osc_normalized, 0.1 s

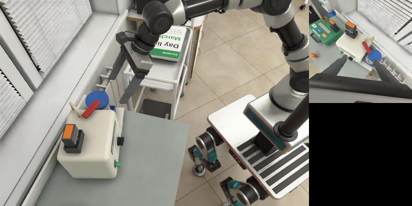R 285 659 1195, 5 54 -84, 99 -10 0, 106. Camera -220 800 1808, 51 -29 -81, -50 -87 -1

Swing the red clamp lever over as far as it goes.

[0.000, 0.000, 0.000, -0.012, 0.006, 0.001, -1.00]
